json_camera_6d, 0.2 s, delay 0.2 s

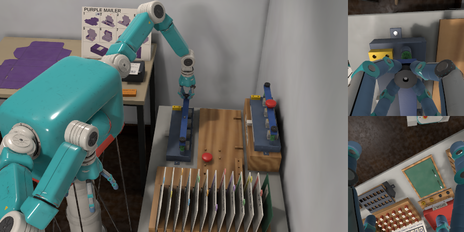R -246 218 1309, 0 78 62, 98 -12 16, 126, tips 0 -73 123, 72 0 123, 0 72 123, -72 0 123. L 62 -101 2185, -1 78 63, 79 -38 48, 20, tips 0 16 122, 16 0 122, 0 -18 122, -17 0 122. Base. Camera 1388, 1 -78 -62
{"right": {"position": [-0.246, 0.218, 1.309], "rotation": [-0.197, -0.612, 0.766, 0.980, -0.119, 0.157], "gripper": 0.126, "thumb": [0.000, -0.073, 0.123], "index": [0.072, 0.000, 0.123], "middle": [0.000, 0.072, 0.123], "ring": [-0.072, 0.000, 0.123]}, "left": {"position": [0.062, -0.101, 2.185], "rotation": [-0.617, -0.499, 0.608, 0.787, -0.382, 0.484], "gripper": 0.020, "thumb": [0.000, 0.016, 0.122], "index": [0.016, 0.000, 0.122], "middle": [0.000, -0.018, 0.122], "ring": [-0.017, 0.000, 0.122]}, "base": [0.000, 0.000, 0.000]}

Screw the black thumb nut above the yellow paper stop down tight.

{"right": {"position": [-0.246, 0.218, 1.309], "rotation": [-0.197, -0.612, 0.766, 0.980, -0.119, 0.157], "gripper": 0.126, "thumb": [0.000, -0.073, 0.123], "index": [0.072, 0.000, 0.123], "middle": [0.000, 0.072, 0.123], "ring": [-0.072, 0.000, 0.123]}, "left": {"position": [0.063, -0.101, 2.183], "rotation": [-0.301, -0.602, 0.740, 0.954, -0.184, 0.238], "gripper": 0.023, "thumb": [0.000, 0.018, 0.122], "index": [0.018, 0.000, 0.123], "middle": [0.000, -0.020, 0.122], "ring": [-0.019, 0.000, 0.123]}, "base": [0.000, 0.000, 0.000]}
